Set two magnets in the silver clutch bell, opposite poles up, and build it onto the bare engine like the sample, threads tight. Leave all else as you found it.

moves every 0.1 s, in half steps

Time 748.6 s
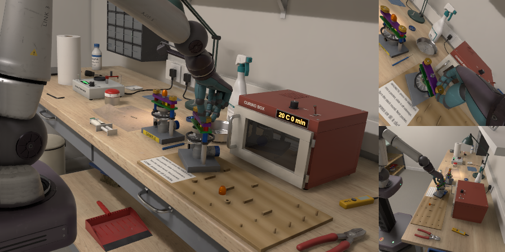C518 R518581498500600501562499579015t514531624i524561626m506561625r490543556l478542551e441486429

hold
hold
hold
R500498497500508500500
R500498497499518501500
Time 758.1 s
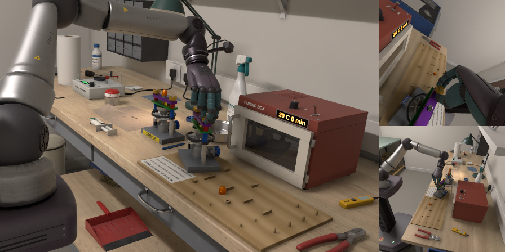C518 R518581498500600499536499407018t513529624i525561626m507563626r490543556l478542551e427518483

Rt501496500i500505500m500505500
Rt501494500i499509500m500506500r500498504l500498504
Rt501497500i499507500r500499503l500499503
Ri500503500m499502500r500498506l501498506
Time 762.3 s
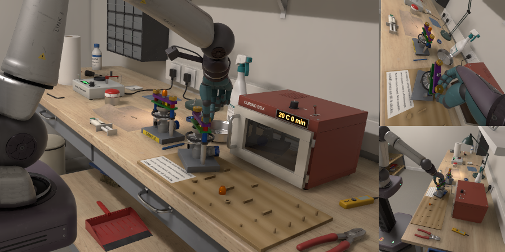C518 R518581498500600500515500599017t515531624i523565624m506562625r490540564l479539557e451488430

R499498499500514500500t501516495i500494499m500491496r500500497l501501497
R499498499500530500500t501514496i500495499r500500497
R497498500500546500500t502517495i499495499m499491497r500500497l500500498
R497498500500558500500t502520493i499494498m499490496r500500497l500500498
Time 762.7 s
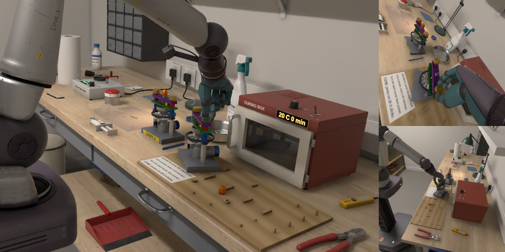C518 R518581498499600500527500596016t514531624i524564624m506561625r490540561l479540555e448487430

R499498499500558500500t504522492i499493498m499489495l500500498
R499498499501550499500r500501498l500501498
R500498500501532499500t508521492l500501498
Ri498493498m500491497r499501498
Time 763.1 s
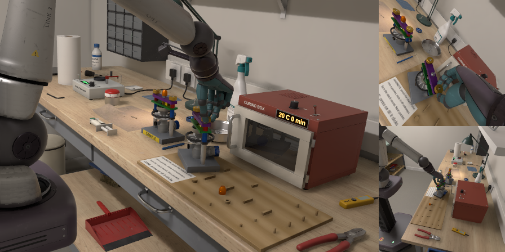C518 R518581497500600501553500585013t512533623i524564624m505557624r491541558l479541552e443486429

R497496503500508500500
Ri498491498m500494498r500501499l500501499
hold
hold
Rt509521492i499491497r499502499
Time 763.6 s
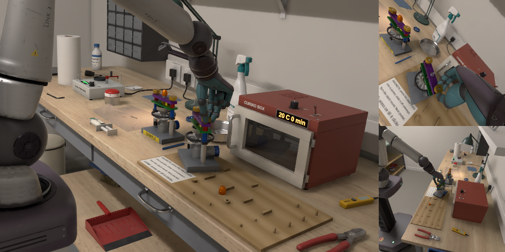C518 R518581497500600500555500583013t513532623i523564625m505557624r490543556l478542551e442486429

R496498502
R496498502500502500500
R494498503500512500500
R493498502500524500500
R492498503500524500500
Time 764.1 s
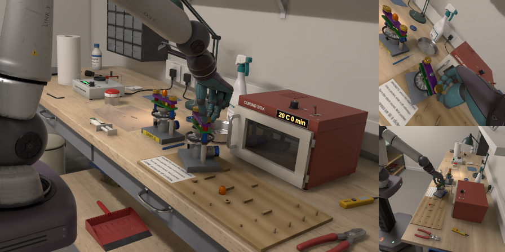C518 R518581497500600500559500580014t513532623i524564625m505557624r490543556l478542551e441486429

hold
R494498503
Rt509521493
hold
hold
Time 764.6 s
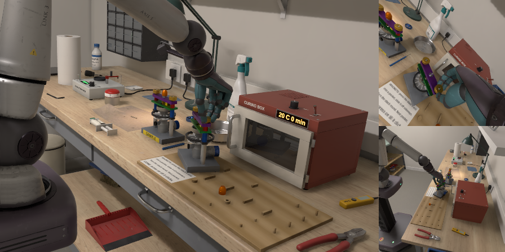C518 R518581497500600500565500576014t513533624i524564625m505558625r490543556l478542551e440486429

R494498503500514500500
R494498503500524500500
R494498503500524500500t510521492i498490497
hold
